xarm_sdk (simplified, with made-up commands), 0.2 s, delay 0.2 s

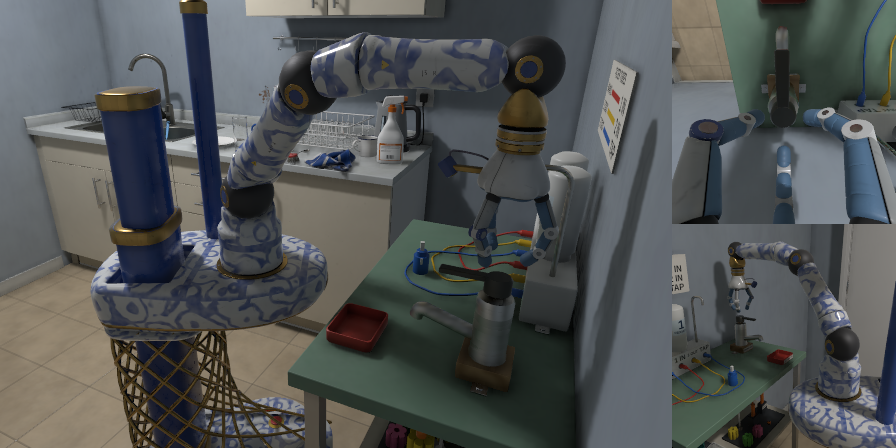R 492 -336 210, 0 0 -100, 82 57 0, 51, tips 0 -34 146, 29 16 146, -29 16 146. Base. Camera 259 -934 501, -1 92 -39, 100 1 1
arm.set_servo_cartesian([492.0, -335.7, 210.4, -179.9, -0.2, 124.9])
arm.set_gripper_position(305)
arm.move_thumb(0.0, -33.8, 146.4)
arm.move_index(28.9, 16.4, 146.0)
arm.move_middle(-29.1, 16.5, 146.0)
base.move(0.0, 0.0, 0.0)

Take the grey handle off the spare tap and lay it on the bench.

arm.set_servo_cartesian([493.8, -338.1, 164.8, -180.0, -0.3, 125.6])
arm.set_gripper_position(281)
arm.move_thumb(0.0, -30.8, 146.7)
arm.move_index(26.2, 15.4, 146.6)
arm.move_middle(-26.4, 15.4, 146.5)
base.move(0.1, -0.2, 0.0)
